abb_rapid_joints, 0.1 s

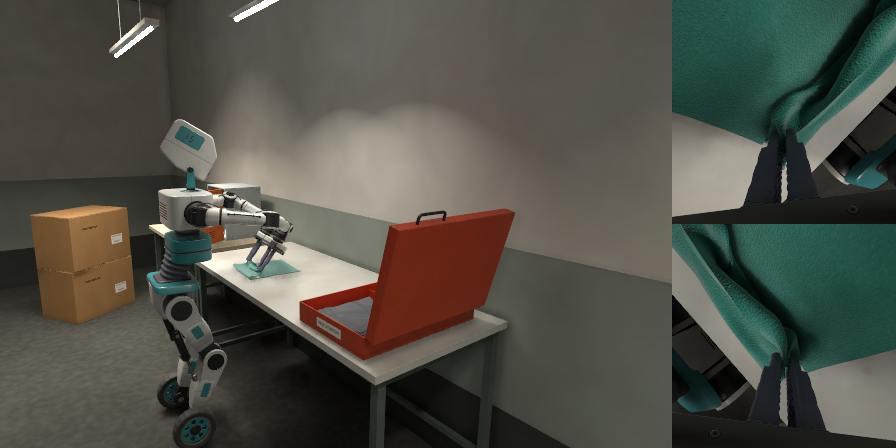R joints 84 20 -104 73 -61 94 5, 385 -104 847, -58 4 -81, 56 -70 -44, 8. L joints 89 12 -115 64 -54 94 4, 398 96 847, -59 5 -81, -55 -75 36, 6. Torso joints 355. Base. Camera -468 -2170 1512, 53 83 -19, 84 -54 1
T_ROB_R: MoveAbsJ [84.2,20.4,-103.8,72.6,-61.3,94.1,4.8], vmax, fine, tool0;
T_ROB_R: g_MoveTo 7.8;
T_ROB_L: MoveAbsJ [89.5,11.8,-114.8,64.4,-54.0,93.8,4.2], vmax, fine, tool0;
T_ROB_L: g_MoveTo 6.3;
Set_torso [354.5];
Set_base [0.0,0.0,0.0];

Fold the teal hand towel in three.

T_ROB_R: MoveAbsJ [84.4,20.8,-103.7,73.5,-61.1,94.0,5.3], vmax, fine, tool0;
T_ROB_R: g_MoveTo 6.5;
T_ROB_L: MoveAbsJ [89.8,12.1,-114.7,65.2,-53.8,93.8,4.7], vmax, fine, tool0;
T_ROB_L: g_MoveTo 6.7;
Set_base [-0.1,0.0,0.0];
